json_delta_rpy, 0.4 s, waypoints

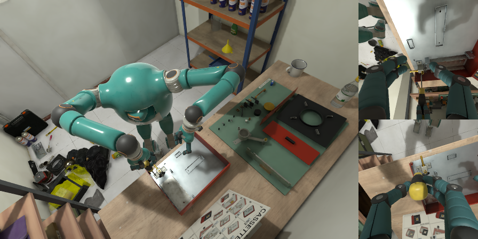R 498 24 196, -6 0 -100, -30 95 2, 22, tips 0 -21 144, 12 17 145, -12 19 146. L 428 192 142, 11 -35 -93, 96 27 1, 46, tips 0 32 145, 12 -31 147, -12 -31 146. Base. Camera 820 223 972, -56 -1 -83, 17 98 -13

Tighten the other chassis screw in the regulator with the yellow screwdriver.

{"right": {"position": {"x": 0.1, "y": -0.1, "z": 7.8}, "rotation": {"roll": -0.3, "pitch": 0.3, "yaw": 9.8}, "grip": 0.06, "thumb": {"thumb_x": 0.0, "thumb_y": 26.0, "thumb_z": -12.0}, "index": {"index_x": 0.0, "index_y": -22.0, "index_z": -10.0}, "middle": {"middle_x": 0.0, "middle_y": -21.0, "middle_z": -8.0}}, "left": {"position": {"x": 0.1, "y": -0.1, "z": 0.0}, "thumb": {"thumb_x": 0.0, "thumb_y": -0.3, "thumb_z": -0.1}, "index": {"index_x": 0.0, "index_y": -0.1, "index_z": -0.1}, "middle": {"middle_x": 0.0, "middle_y": 0.2, "middle_z": -0.1}}, "base": {"forward": 0.1, "left": 0.0, "turn_left": 0.0}}
